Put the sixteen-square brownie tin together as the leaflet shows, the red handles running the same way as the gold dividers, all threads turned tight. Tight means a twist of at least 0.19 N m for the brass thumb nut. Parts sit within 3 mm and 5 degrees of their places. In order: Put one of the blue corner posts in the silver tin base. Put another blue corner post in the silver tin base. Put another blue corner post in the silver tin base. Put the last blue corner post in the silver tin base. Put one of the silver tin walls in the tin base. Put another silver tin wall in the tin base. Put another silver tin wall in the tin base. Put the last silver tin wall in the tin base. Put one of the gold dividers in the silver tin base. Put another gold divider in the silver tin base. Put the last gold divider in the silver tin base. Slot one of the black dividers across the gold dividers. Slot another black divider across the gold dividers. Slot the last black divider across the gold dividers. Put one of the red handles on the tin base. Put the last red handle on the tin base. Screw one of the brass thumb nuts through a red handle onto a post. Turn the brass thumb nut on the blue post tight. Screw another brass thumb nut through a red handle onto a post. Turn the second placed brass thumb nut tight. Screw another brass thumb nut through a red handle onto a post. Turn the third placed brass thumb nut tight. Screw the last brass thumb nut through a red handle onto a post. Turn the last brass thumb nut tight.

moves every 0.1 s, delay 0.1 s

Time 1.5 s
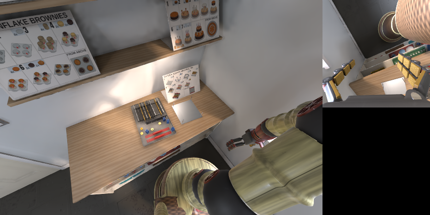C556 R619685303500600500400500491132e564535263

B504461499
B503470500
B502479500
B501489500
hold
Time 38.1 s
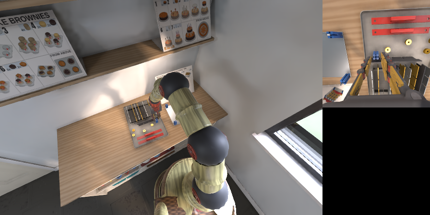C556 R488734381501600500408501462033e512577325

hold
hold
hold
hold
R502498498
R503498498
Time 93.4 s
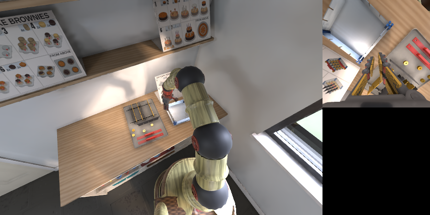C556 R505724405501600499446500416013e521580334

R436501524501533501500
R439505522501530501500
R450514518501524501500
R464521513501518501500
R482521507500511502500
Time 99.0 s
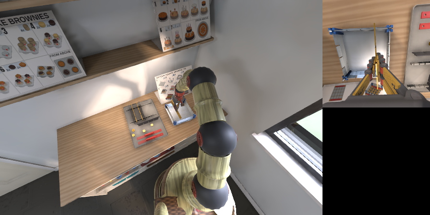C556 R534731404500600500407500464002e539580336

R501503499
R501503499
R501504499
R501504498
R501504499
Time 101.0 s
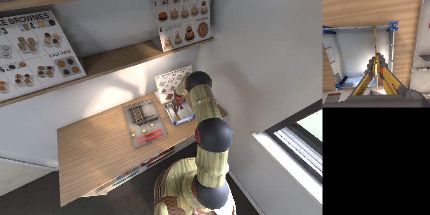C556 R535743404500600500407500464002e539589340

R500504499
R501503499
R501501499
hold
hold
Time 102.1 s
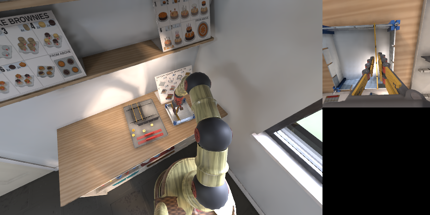C556 R535745404500600500407500464013e539590341

hold
hold
R500488499
R501477499
R501466500
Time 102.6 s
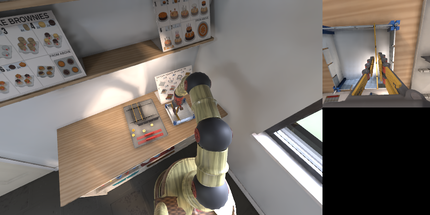C556 R534742404500600500407500464013e539587339

R498463498500500500503
R482463499500500500503
R463468500500500500503
R445479501499499500503
R435490502499499500503
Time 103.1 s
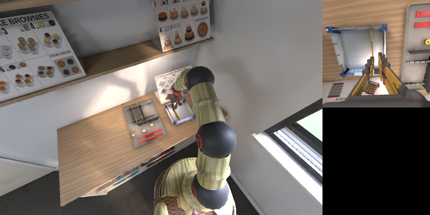C556 R524725404500600501407500464013e531577334

R431497501499500500496
R431498501500500501500
R432498501
R433498500
R433498501
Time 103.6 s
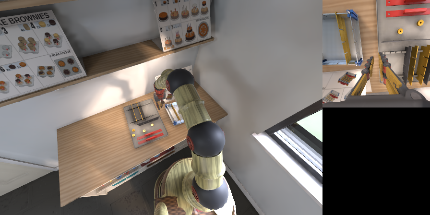C556 R489724405501600500407501463011e513582333

R432499501500499501500
R432501502
R435505501
R447513500
R462520500
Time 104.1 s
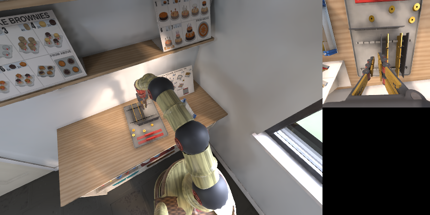C556 R454726406501600499407501462011e495594333

R481520499
R495515500
R502507500
hold
hold
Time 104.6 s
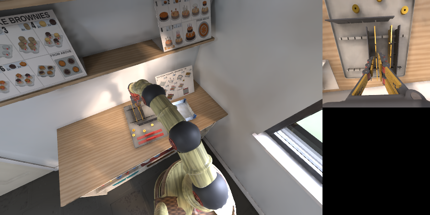C556 R447735406500600499407500462011e492601334

hold
R501511499
R501522500
R501526499
R501518500501500500489
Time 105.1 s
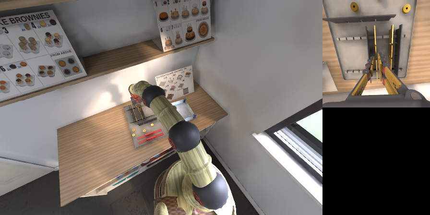C556 R447741407500600499407500462011e491607336

R501509498
hold
hold
R502498499
hold
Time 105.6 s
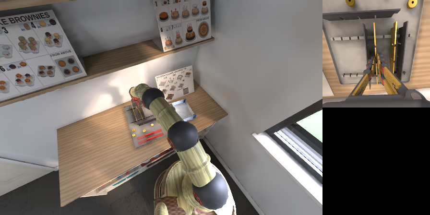C556 R446745407500600500407500462003e491609336

hold
hold
hold
hold
R501489499
R501478499
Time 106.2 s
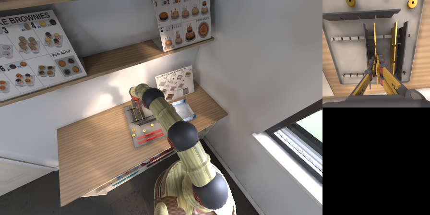C556 R447745407500600500407500462002e491609336

R501467499
R502462498
R501458498
R505457499
R524463500
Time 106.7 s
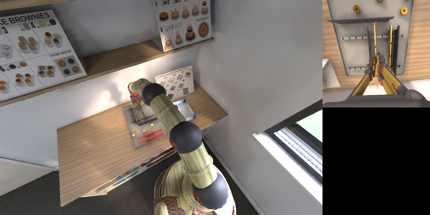C556 R447728407500600501407500462002e493595332

R546471500
R562482500
R567490501
R569496500
R568498501
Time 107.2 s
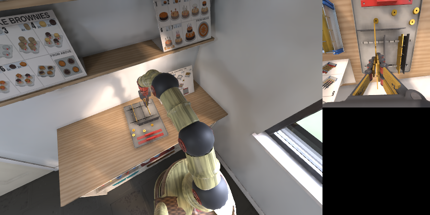C556 R472718407499600500407500462002e509581332

R568498500
R568498500500501499500
R568498500
R569498501
R569499500
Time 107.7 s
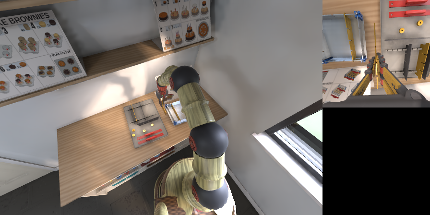C556 R507718408500600500407500463002e528575332

R568499500
R567502500
R564507501
R550518500
R532525500
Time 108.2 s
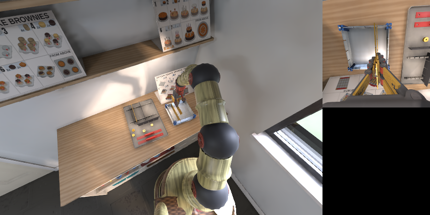C556 R541720409499600500407499463002e544576335

R515524499
R504517499
R499507499
hold
R500497499
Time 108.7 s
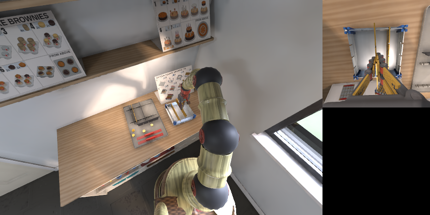C556 R546730408500600500407500463002e546581337

hold
hold
hold
R499498499
R499498499
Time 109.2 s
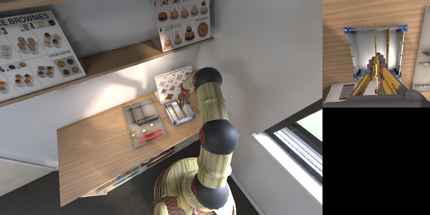C556 R546730408500600500407500463002e546581337

hold
hold
R500499499
R500501499
R500503499500501500500
R500504499
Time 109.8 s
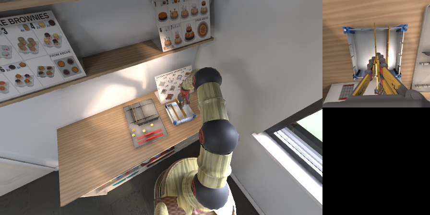C556 R546731409500600500407500463002e546582338

R500504499
R501504499
R501503499
R501503499
R500503499
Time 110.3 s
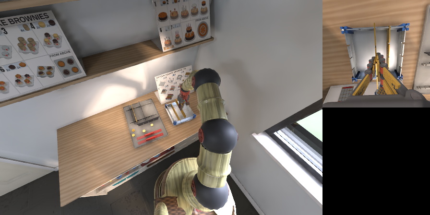C556 R546734408500600500407500464002e546584339

R500504499
R500504499
R501504499
R501503499
R500503499
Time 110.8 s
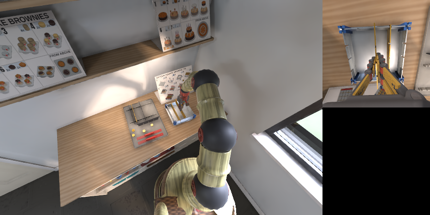C556 R546737409500600500407500464002e546586340

R500504499
R500504498
R501503499
R501503499
R501504499
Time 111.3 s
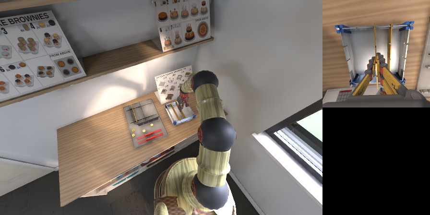C556 R546739409500600500407500464002e546589341

R500504499
R500504499
R500503499
R500503499
R500503499
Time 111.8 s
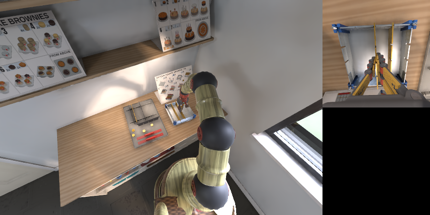C556 R546742408500600500407500464002e546591341

R501504499
R501504499
R501502499
R500500498
hold
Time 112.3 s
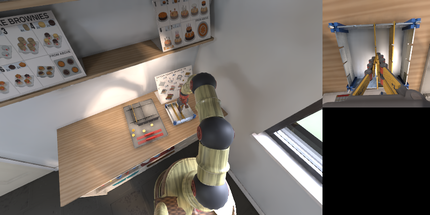C556 R546745409500600500407500464002e546592342

hold
R500500498500500501510
R500500499500500501507
hold
hold
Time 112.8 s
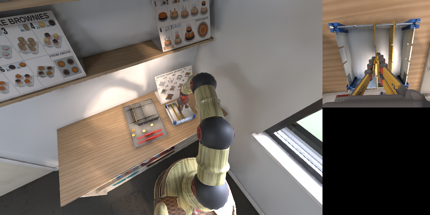C556 R546745409500600500407500464007e546593343

hold
hold
Re499507498
R501498498
hold
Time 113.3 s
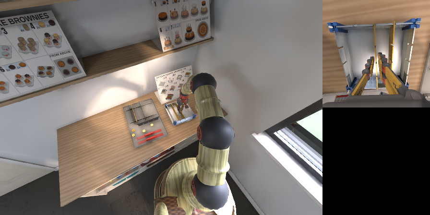C556 R546745408500600500407500464013e546593342

hold
hold
R500489500
R500478499
R500467500
R498463498500500500503
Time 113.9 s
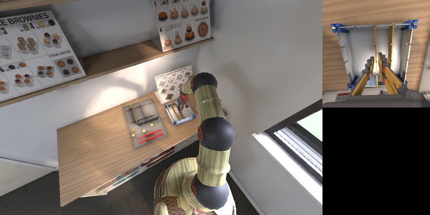C556 R546740408500600500407500464013e546587339

R484463498
R466467497
R448478495
R437488495499499500495
R432497494
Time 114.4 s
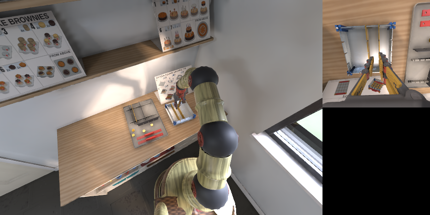C556 R530725408500600501407500464016e535578335

R433499495
R434499495
R434497495
R434498494
R434498494501499501500
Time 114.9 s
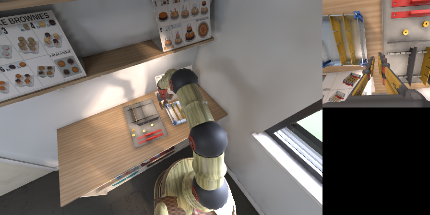C556 R495724405501600500407500463011e516581333

R434498495
R434498495
R434498495
R434499494
R435501495
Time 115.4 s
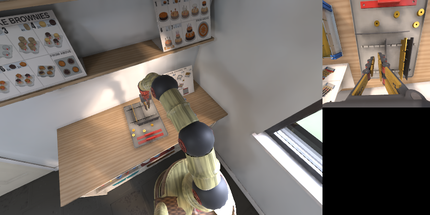C556 R460724403501600500407501463011e498589331

R438505495
R449513496
R464519497
R482520498
R495515499
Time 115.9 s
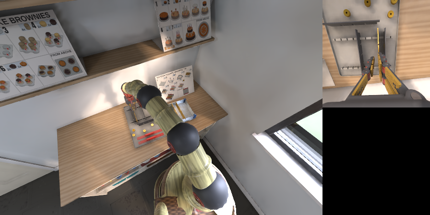C556 R434731402501600500407501463011e486603330

R502506499
hold
hold
R501499499
hold
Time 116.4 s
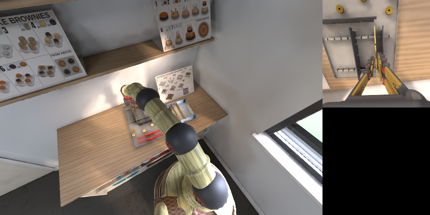C556 R433734401500600500407500463011e485604331

hold
hold
R502497499
hold
hold
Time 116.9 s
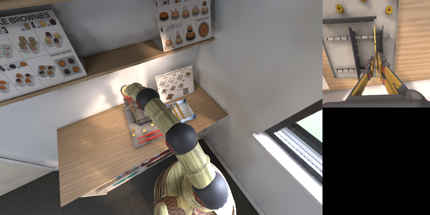C556 R434735402500600500407500463011e486604331

hold
R502510499
R502521499
R502526498
R501519499500499500489
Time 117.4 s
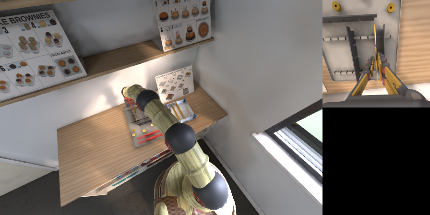C556 R434742402500600500407500463011e485610332

R501509499
hold
hold
hold
hold
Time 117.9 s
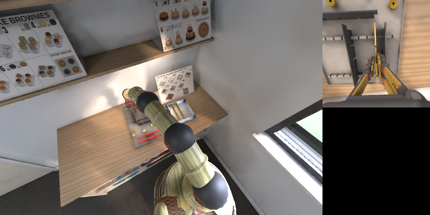C556 R434745402500600500408500462003e485612333

hold
hold
hold
hold
R501488499
R501477499
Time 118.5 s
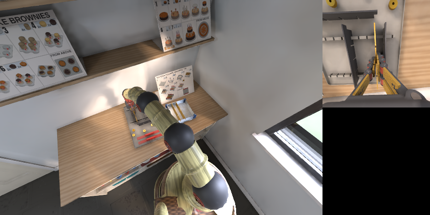C556 R434745402500600500408500462002e485611332

R501465499
R503460498
R504455499
R509454500
R531463502
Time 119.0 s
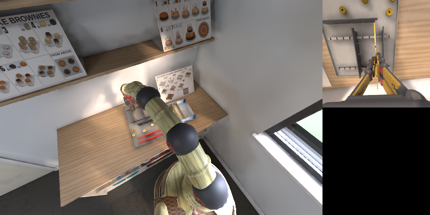C556 R435726402500600501408500462002e488596329

R555475504
R571487505499501500500
R573492506
R573497506
R571499505
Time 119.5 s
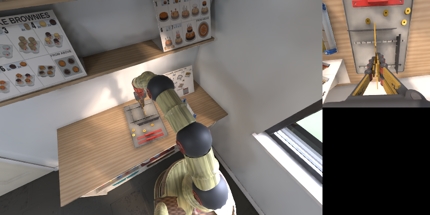C556 R464718404499600500407499463002e505582330

R571499506
R572498505
R573497506
R573498506500501499500
R572499506
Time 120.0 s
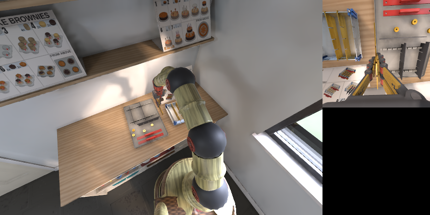C556 R501718408499600500407499463002e525576332

R572498506
R572498505
R572499506
R572502506
R569506506
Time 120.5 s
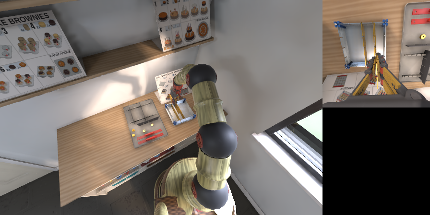C556 R537718411499600500407499463002e544576334

R555516504
R538524503
R519525501
R505518501
R499508499
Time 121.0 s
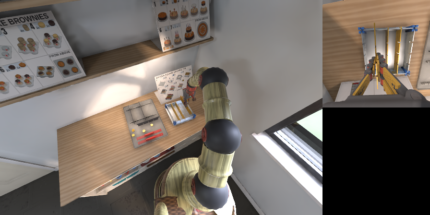C556 R558728413500600499407499463002e552584338

R498501498
hold
hold
hold
hold
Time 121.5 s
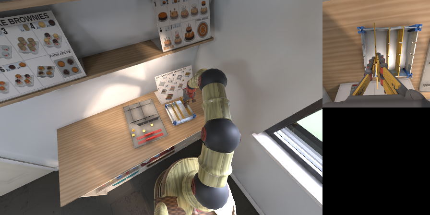C556 R558730413500600500407500463002e552585339

hold
R499498499
hold
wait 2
R500499499
R500501499
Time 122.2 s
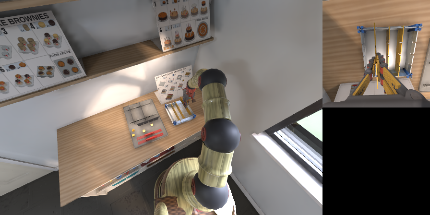C556 R558730413500600500407500463002e552585339

R500503499
R500503499
R500503499
R500503499
R500504498
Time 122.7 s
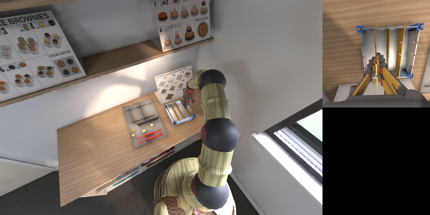C556 R558732413500600500407500463002e552587340

R500503499
R500504499
R500504499
R500504498
R500503498
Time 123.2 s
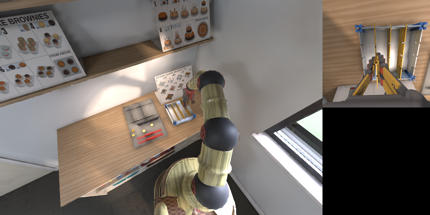C556 R558736413500600500407500463002e552589341

R500503499
R500503499
R500503499
R500504499
R500504499
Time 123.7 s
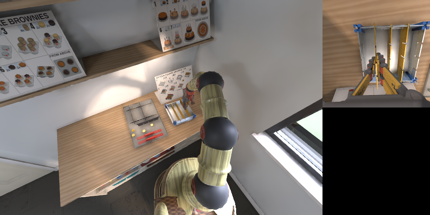C556 R558738413500600500407500463002e552591342

R500504499
R500503499
R500503499
R500503499
R500504499
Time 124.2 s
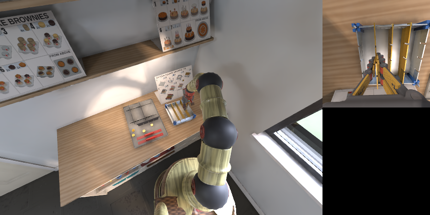C556 R558741413500600500407500463002e553593342

R500504499
R500503499
R500503498
R500504498
R500503499
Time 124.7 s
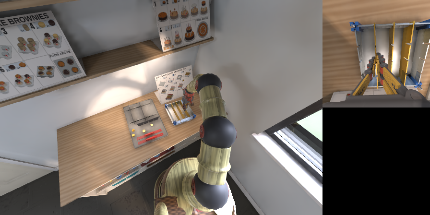C556 R558744413500600500407500463002e553595343

hold
R500498499
hold
hold
hold
hold
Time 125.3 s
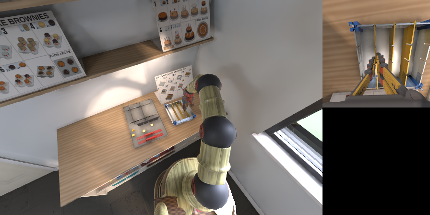C556 R558745413500600500407500463002e553595343

hold
R500498499500500500510
R500498499500501500507
hold
hold
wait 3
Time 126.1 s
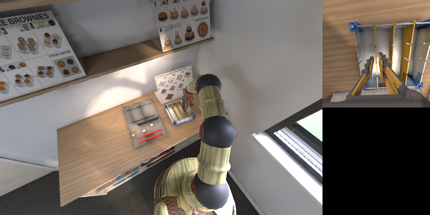C556 R558745413500600500407500464013e553595343

hold
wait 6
R500488498
R500477498501499500500
R500466499501497500500
R497463497500495500500
